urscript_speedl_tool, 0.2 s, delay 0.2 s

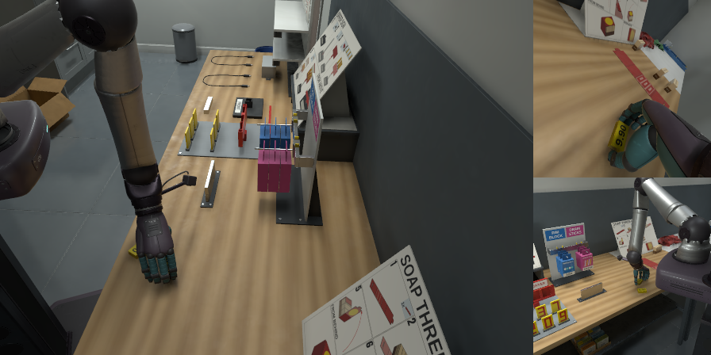R -207 686 501, 0 100 0, 36 0 -93, 54, tips 15 12 124, 21 81 126, 4 82 125, -13 82 122, -28 83 109. Camera 702, 2 63 77, 100 -4 0

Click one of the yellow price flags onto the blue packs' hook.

speedl(in_tool([0.000, 0.000, 0.000, 0.00, 0.00, 0.00]), a=5)
rq_move(171)
set_thumb([0.007, 0.058, -0.013])
set_index([0.000, -0.015, -0.006])
set_middle([0.000, 0.009, -0.005])
set_ring([0.000, 0.010, 0.000])
set_little([0.000, 0.011, 0.000])
